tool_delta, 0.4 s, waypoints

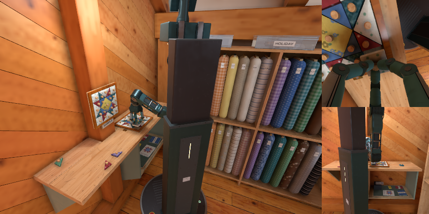R -170 571 966, 0 100 0, 32 0 -95, 8, tips 0 -12 151, 11 6 151, -10 6 151. Base. Camera 635, 0 42 91, 100 -1 0

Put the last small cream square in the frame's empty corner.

R499501525499500500492t500512494i485492490m515492490 B500500500
